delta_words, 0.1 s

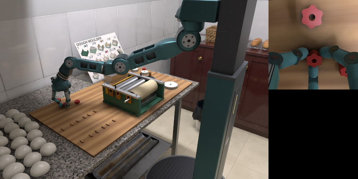R -397 613 1073, 0 100 0, 96 0 27, 26, tips 0 -20 153, 19 11 152, -19 11 152. Base. Camera 644, -1 44 90, 100 1 0

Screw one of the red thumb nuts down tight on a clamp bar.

R up 1 close 16t500513493i484491491m516491491 B500500500
